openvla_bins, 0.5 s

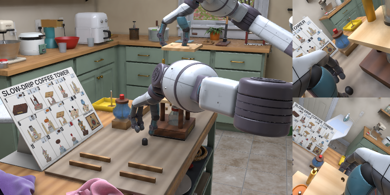R 119 -225 1377, 6 96 27, -92 -4 38, 61, tips 22 17 153, 34 99 155, 9 99 154. L -4 118 1241, 0 96 30, 74 20 -64, 37, tips 22 -29 153, 33 -86 154, 9 -87 154. Base. Camera 559, 0 -96 -30

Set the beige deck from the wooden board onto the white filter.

105 147 82 128 128 128 99 128 128 128 128 128 128 128 128 128 128 128 128 128 128 128 79 128 128 128 128 128 128 128 128 128 128 128 128
